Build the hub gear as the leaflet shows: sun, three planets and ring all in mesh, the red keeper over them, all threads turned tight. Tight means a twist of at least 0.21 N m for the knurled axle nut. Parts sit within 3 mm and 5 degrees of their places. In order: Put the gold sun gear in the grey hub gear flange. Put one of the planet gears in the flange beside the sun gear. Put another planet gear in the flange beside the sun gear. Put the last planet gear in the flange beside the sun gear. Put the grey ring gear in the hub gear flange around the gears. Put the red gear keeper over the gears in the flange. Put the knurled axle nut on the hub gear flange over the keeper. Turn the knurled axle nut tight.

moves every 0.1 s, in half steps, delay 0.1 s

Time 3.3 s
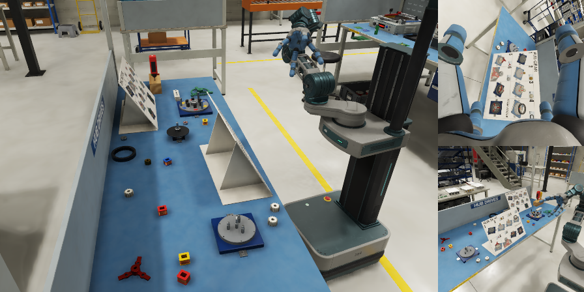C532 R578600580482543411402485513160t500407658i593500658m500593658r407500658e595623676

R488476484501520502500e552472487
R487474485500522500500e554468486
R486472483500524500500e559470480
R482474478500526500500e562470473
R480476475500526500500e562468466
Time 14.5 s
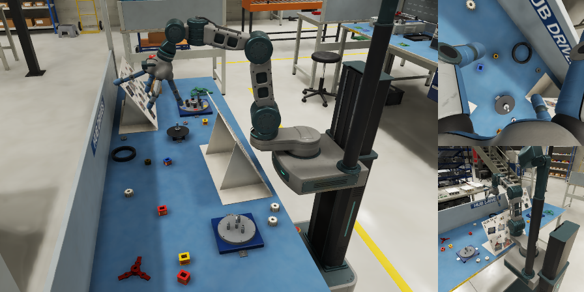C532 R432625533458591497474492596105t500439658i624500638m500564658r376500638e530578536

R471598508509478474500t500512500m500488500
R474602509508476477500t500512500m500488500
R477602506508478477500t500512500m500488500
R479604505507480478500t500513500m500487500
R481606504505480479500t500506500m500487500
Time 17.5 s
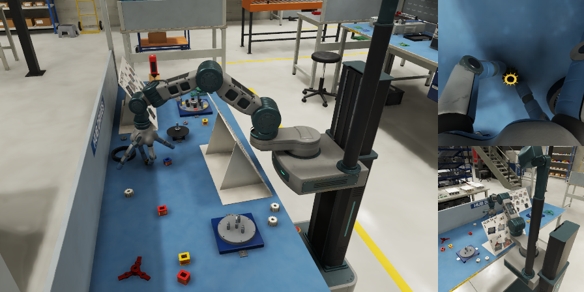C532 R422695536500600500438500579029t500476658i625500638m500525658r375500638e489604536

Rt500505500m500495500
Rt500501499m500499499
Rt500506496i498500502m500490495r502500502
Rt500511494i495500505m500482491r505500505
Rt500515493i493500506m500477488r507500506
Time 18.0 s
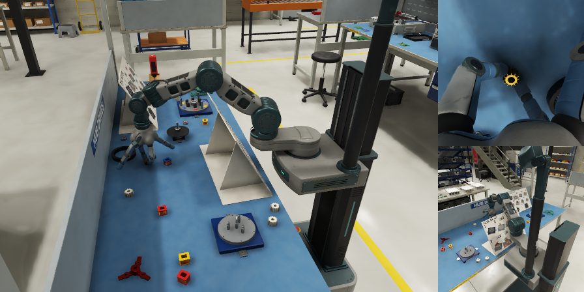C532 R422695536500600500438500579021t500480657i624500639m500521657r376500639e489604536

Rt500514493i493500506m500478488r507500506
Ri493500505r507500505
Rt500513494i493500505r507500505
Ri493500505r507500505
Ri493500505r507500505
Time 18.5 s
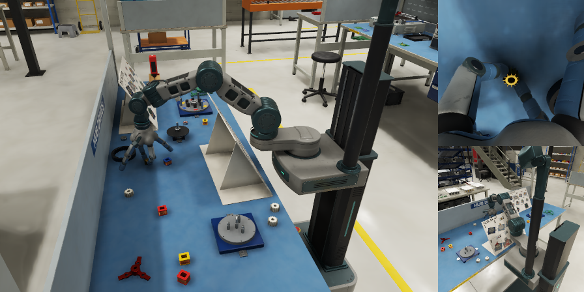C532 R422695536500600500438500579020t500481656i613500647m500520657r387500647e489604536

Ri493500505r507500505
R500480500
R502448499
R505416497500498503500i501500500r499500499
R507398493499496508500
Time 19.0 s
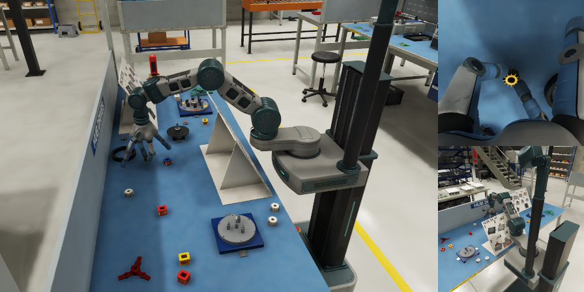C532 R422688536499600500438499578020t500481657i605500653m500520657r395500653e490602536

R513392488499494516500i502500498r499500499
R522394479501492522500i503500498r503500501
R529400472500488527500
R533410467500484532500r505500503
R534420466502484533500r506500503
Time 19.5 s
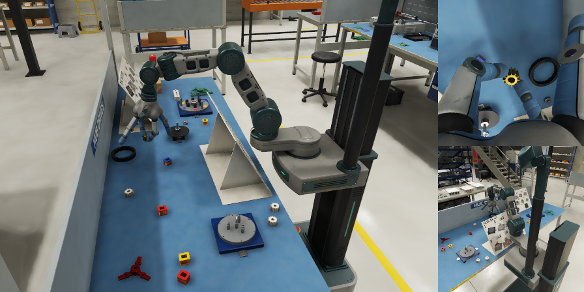C532 R426661531480598499433487573020t500481657i609500650m500520657r397500653e508587534

R538428463500482532500
R540436459500482532500
R541440458500480532500
R545444453502480530500
R548448451504478529500
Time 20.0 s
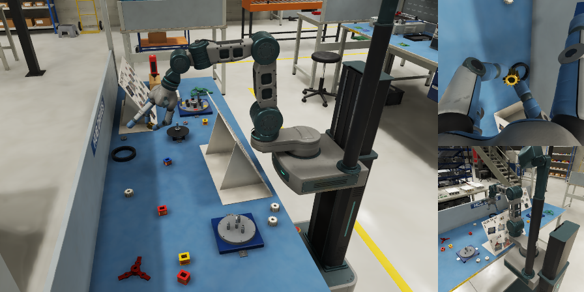C532 R436643520452587494429465561020t500481657i609500650m500520657r402500656e536577532

R552450446503476528500
R556452441503474528500
R560454435505472524500
R565458429507470520500
R567464425508470514500
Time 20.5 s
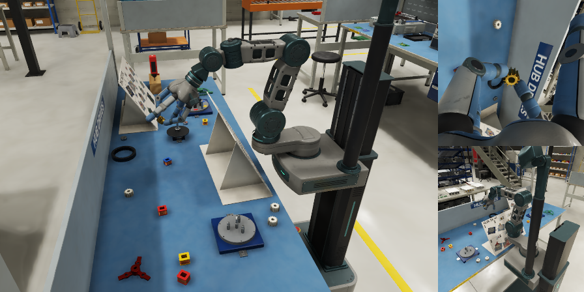C532 R450630504434573483428445543020t500481657i609500650m500520657r402500656e561580533

R569470424507468507500
R572476422510466503500
R572482419510466500500
R572490419512466499500
R572496419512466499500
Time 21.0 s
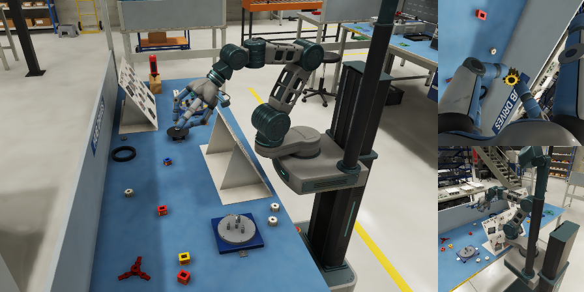C532 R469623483437571469423438515020t500481657i609500650m500520657r402500656e574585536

R569504421512466496500
R566510424515466490500
R559516428518468484500
R556520433520470483500
R552524438520472483500t500512494m500478487r501500500
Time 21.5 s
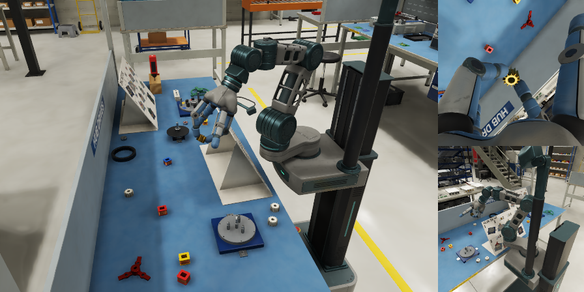C532 R487626463453580463419445483020t500481657i609500650m500520657r402500656e573584534

R548528444520476480500
R543532447522476479500
R540536449525478480500
R540540452525478480500
R538546453525480480500
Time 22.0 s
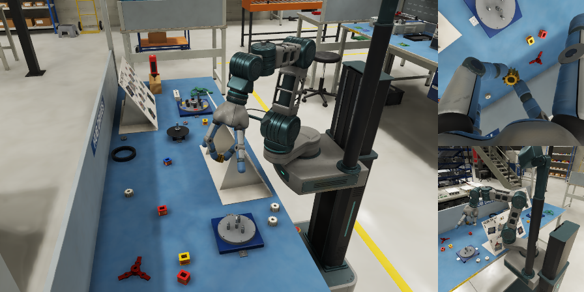C532 R500634449475593474418466455019t500481657i609500650m500519656r403500656e563579523

R533554457525480480500
R533564457525480480500
R529578462523482481500
R524590468520486483500
R518592480516490488500
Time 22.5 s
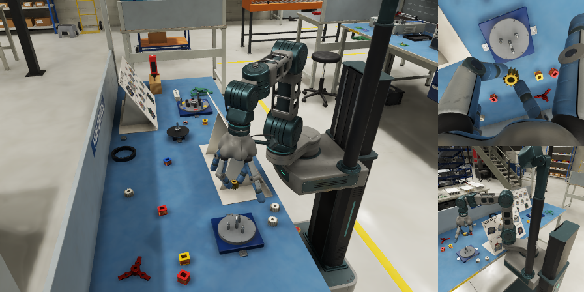C532 R509652439496600494423493436019t500481657i609500650m500519656r403500656e552577504

R509582489508496494500
R505556497503498498500
R503524500
hold
R500498500
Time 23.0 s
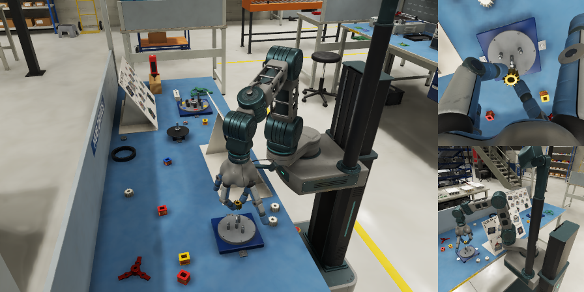C532 R511667437500600500426500433019t500481657i609500650m500519656r403500656e547579495

hold
hold
hold
R500512500
R500524500
R500528500
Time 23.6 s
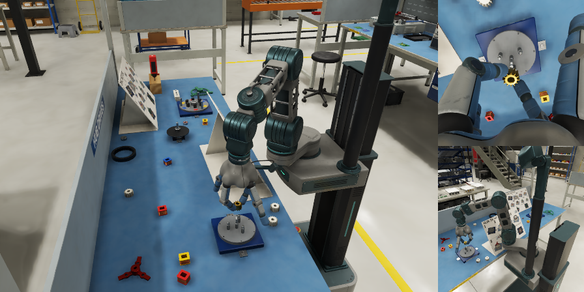C532 R511669437500600500425500433019t500481657i609500650m500519656r403500656e547579494

R500526500
R500528500
R498528501
R498528501
R500526500
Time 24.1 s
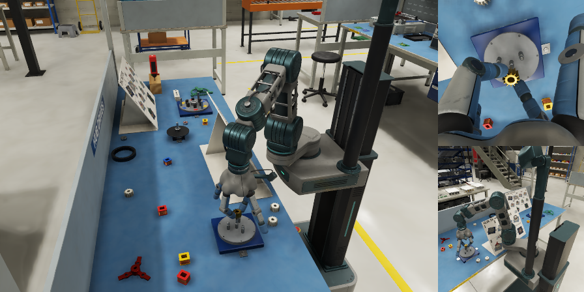C532 R511676436500600500425500433019t500481657i609500650m500519656r403500656e546580492

R501528502
R500528500
R500528500
R500528500
R500526500
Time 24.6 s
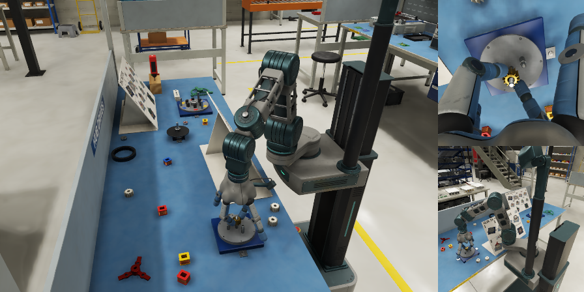C532 R511684436500600500425500433019t500481657i609500650m500519656r403500656e544581489

R500524500
R501516502
hold
hold
Rt500510496m500484492
Rt500503499m500494498
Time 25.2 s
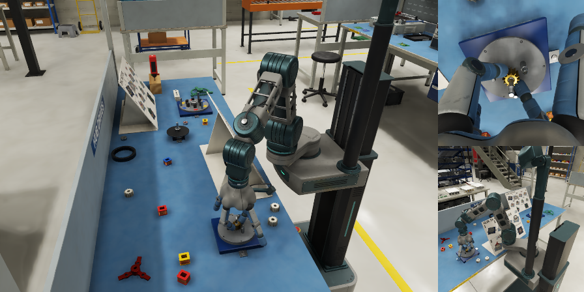C532 R511688436500600500425500433019t500481657i609500650m500519656r403500656e542582487

Rt500499500m500501500
Rt500497500m500503500
Rt500495499m500504499
Rt500493500i507500495m500506500r488500494
Rt500493500m500506500r482500490
Rt500495501i506500495m500506501r485500491
Rt500499501i506500495r486500490
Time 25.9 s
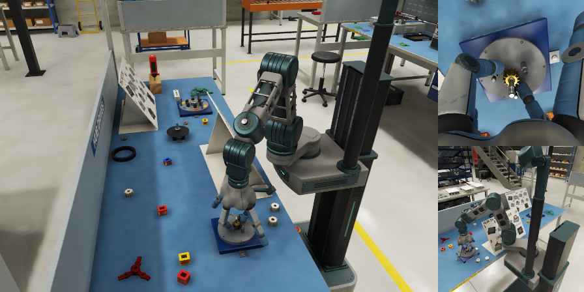C532 R511688436500600500425500433036t500472657i615500646m500527657r390500649e543582487

Ri506500495m500503501r489500491
Rt500502500i506500495m500500501r491500493
Ri505500495m500499500
hold
Rt500504499i501500499m500494498r501500501
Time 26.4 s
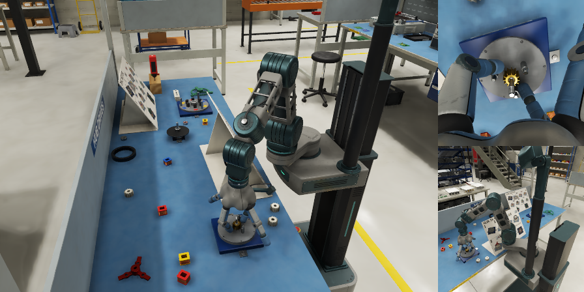C532 R511688436500600500425500433038t500472658i623500640m500530658r376500639e542582487

R500484500t500503499m500495498r501500501
R500456500t500498499m500500499
R507432503t500492501i501500499m500507501r499500499
R517420507t500491501m500509501
R542430514500498500500
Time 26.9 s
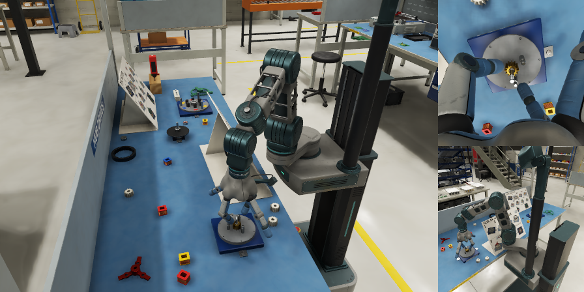C532 R512678437500600500425500433042t500469657i623500639m500530657r377500639e545580491

R569456524500496500500
R588486533502496499500
R590510534502496499500
R584530531502496499500
R574548528502496499500
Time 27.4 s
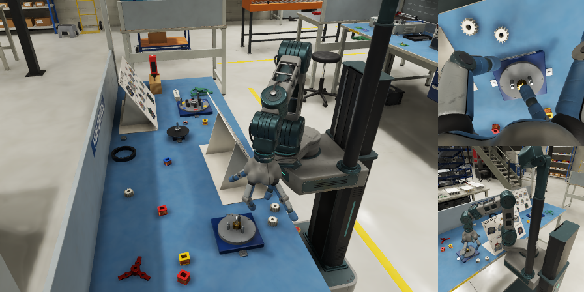C532 R532672444500600499428499431050t500465658i624500638m500535657r376500639e557577504

R555556522502496499500
R532556514
R515542507
R504520502
hold
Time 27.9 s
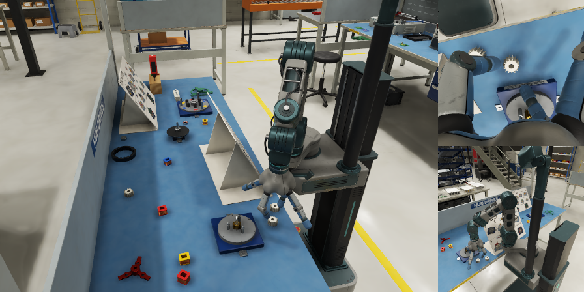C532 R542684448500600501429500430050t500465658i624500638m500535657r376500639e560577504

hold
R500500500
hold
R500508500
R498520501
R498530501500498500500
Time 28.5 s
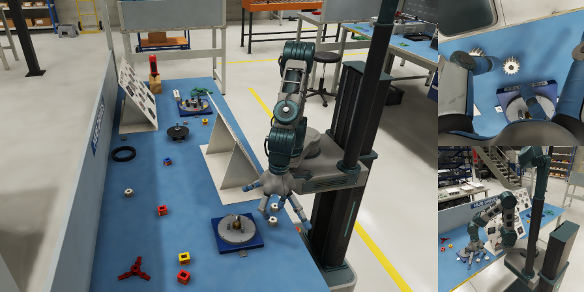C532 R542685448500600500429500430050t500465658i624500638m500535657r376500639e560577503

R498534501
R500534503
R498532501
R500522500
R500510500
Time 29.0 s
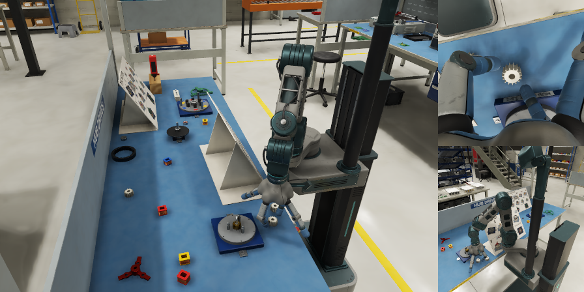C532 R541694448500600500430500429050t500465658i624500638m500535657r376500639e557578497

R501502502
hold
Rt500505500m500495500
hold
Rt500505500
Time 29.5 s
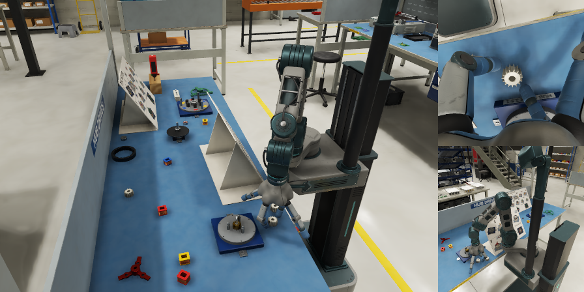C532 R542695448500600500430500429045t500468658i624500638m500533657r376500639e557578496

Rt500505500m500495500
Rt500505500
Rt500505500m500495500
Rt500505500m500495500
Rt500505500m500495500
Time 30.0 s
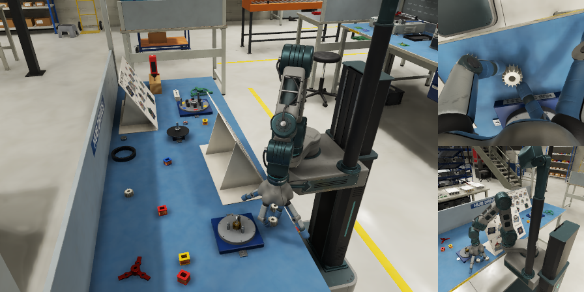C532 R542695448500600500430500429031t500476658i624500638m500526657r376500639e557578496

Rt500501500m500499500
Rt500506497i498500502m500491496r501500501
Rt500511494i493500506m500482491r504500504
Rt500515492m500477488r507500506
Ri493500505r507500506
Rt500511495i493500505m500481491r507500505
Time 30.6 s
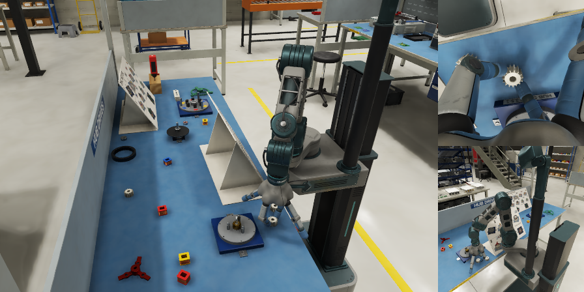C532 R542695448500600500430500429026t500479657i619500643m500524657r380500642e557578496

Rt500506497i493500505m500487494r507500505
Rt500505498i493500505m500489495r507500505
Ri493500505r507500505
R500494500i493500504r507500505
R499470498i493500504m500490496r505500503
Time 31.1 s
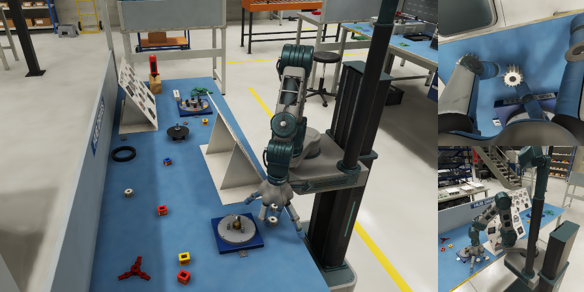C532 R542695448500600500430500429027t500478657i609500650m500524657r391500650e557578496

R495444496i494500503r501500500
R479426488500502500500t500507497i494500503m500489495r499500499
R458424476t500509497i495500502m500486494r502500501
R440434464500504500500t500510496m500484493r504500502
R430446457500506500500t500511495m500482491
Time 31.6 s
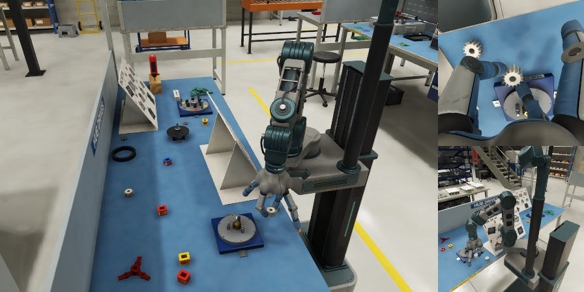C532 R537681446500600500429500430026t500478657i599500655m500524657r394500652e558577503

R424460451500506500500t500513494m500479490r503500502
R422474453500506500500t500514493m500477488r504500502
R435490460r503500501
R452500470500504500500r501500500
R474502484r501500500
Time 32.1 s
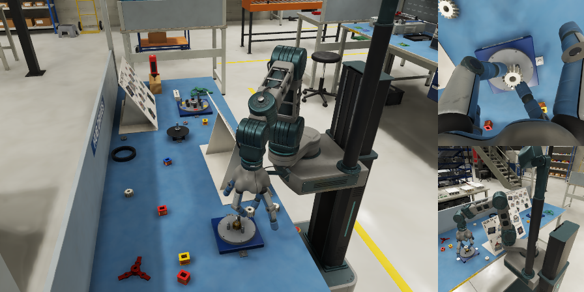C532 R519672434501600500426500433025t500479657i597500655m500523657r401500655e550579493

Rt500511495m500481491r502500501
Rt500507497i499500501m500488494r503500501
R500500500t500505498m500490495r502500501
hold
R500506500
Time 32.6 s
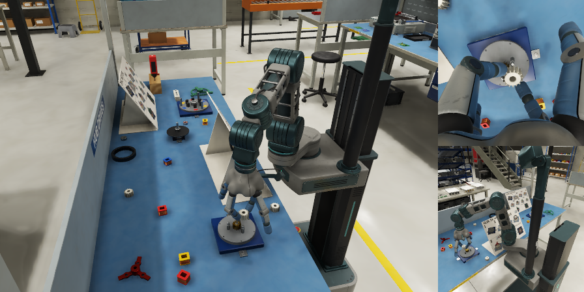C532 R516672432500600500425500434026t500479657i597500656m500524657r403500656e548580491

R500518500
R500528500
R499532498500498500500
R500530500
R501526502
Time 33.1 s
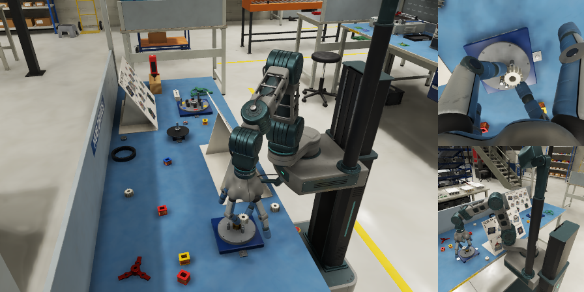C532 R515677432500600500425500433027t500478657i597500656m500524657r403500656e546581489

R500522500
R500520500
R500522500
R501522502
R500522500
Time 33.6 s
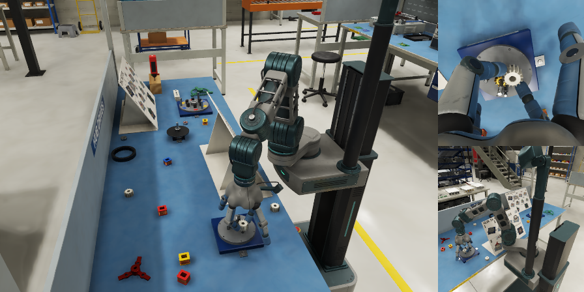C532 R515683432500600500426500433027t500478657i597500656m500524657r403500656e545582486

R500520500
R500516500
hold
hold
hold
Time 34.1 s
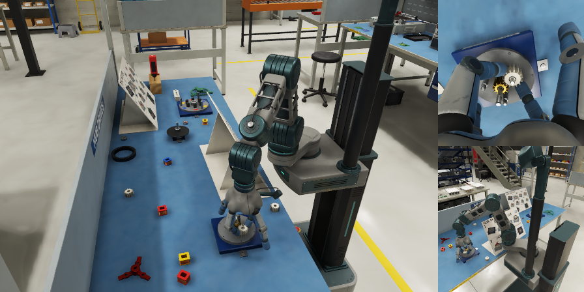C532 R515688432500600500426500433027t500478657i597500656m500524657r403500656e544583484

hold
Rt500503499m500495498
Rt500501500m500501500
Rt500498500m500502500
Rt500496500m500504500
Rt500492500i508500496m500506500r492500496
Rt500493500i515500492r483500491
R498500501i517500490m500502500r482500489
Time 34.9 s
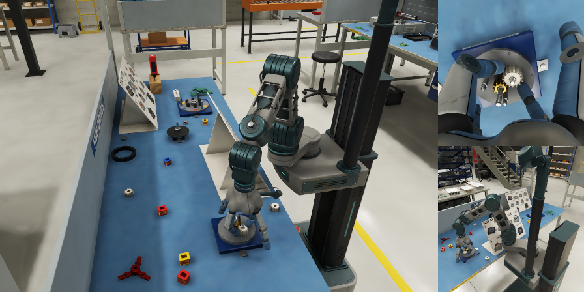C532 R516688432500600500426500433039t500472657i601500655m500529657r399500654e544583484

Ri514500490r486500490
Ri511500492r492500493
Ri510500492r494500495
Ri507500494r494500495
Rr495500495
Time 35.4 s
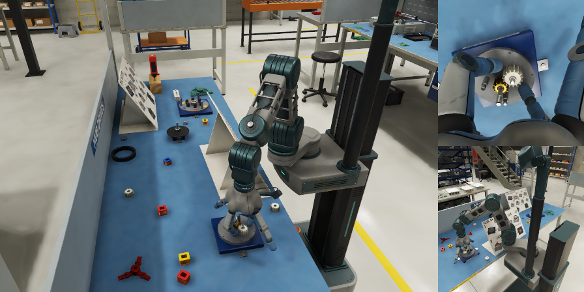C532 R515688432500600500426500433043t500469657i621500641m500531657r381500642e544583484

Ri502500498
R500494500t500497500m500504500
R500464500
R503432500498500501500
R508408504492498506500t500499500
